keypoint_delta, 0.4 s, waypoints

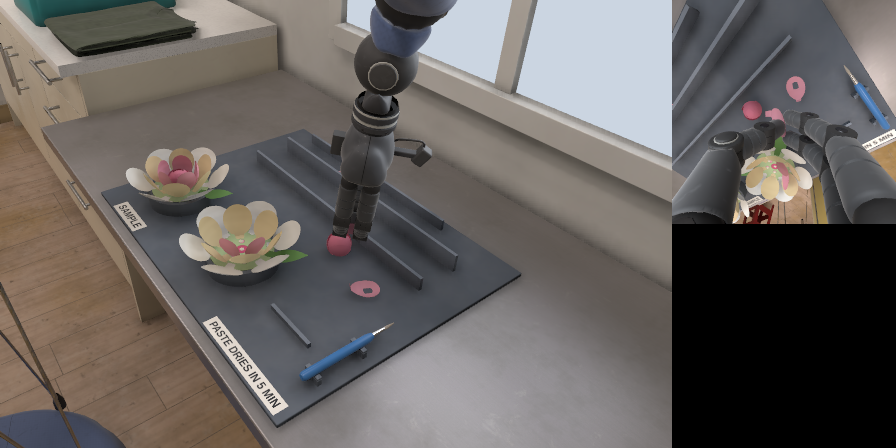R 39 497 676, -11 99 11, -15 10 -98, 0, tips 0 -9 176, 15 8 178, -15 9 178. Base. Camera 634, 2 60 80, 100 -3 0

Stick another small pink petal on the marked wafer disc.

R419499511494497509474494518t500503499i500498499m500497499 B500500500
